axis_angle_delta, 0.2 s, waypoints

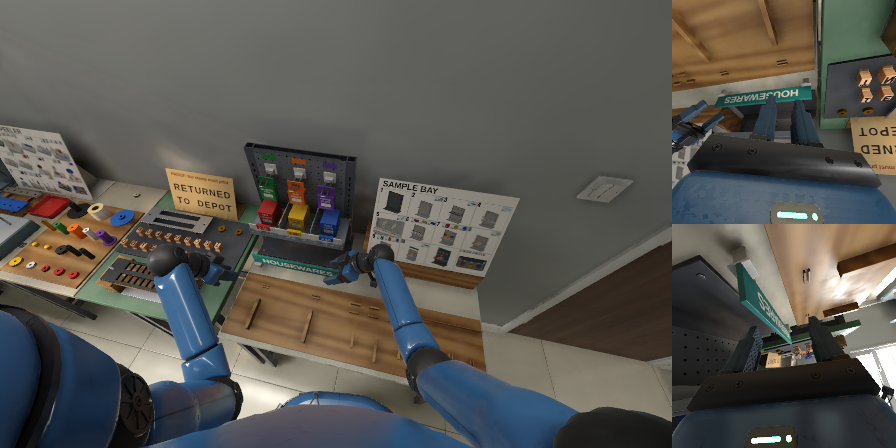R 534 57 113, 10 68 -72, -97 21 7, 66. L 452 359 217, 35 -23 -91, 53 85 0, 24. Base. Camera 106 6 925, 62 5 -78, 8 -100 0

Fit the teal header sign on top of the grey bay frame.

right position: 0.8 -0.8 -0.5; rotation: 0.54 -0.61 0.58 5.2
left position: 0.0 0.0 0.0
base: 0.0 0.0 0.0
